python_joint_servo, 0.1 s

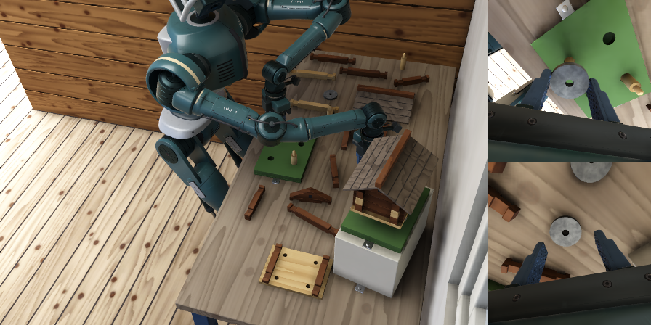R joints 71 -3 -66 40 -122 91 -23, 591 -24 52, 0 -2 -100, 88 -48 1, 68. L joints 98 12 -106 125 -92 73 -14, 264 1 100, 0 0 -100, 80 -59 0, 51. Torso joints 382. Base. Camera 924 -1248 1359, -38 59 -71, 88 47 -8
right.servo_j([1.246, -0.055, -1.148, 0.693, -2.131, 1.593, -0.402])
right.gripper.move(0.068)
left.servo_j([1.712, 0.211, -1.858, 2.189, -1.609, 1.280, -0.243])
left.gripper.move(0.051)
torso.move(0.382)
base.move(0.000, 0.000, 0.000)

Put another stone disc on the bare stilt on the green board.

right.servo_j([1.212, -0.057, -1.160, 0.682, -2.137, 1.548, -0.408])
left.servo_j([1.688, 0.212, -1.886, 2.183, -1.647, 1.266, -0.241])
left.gripper.move(0.041)
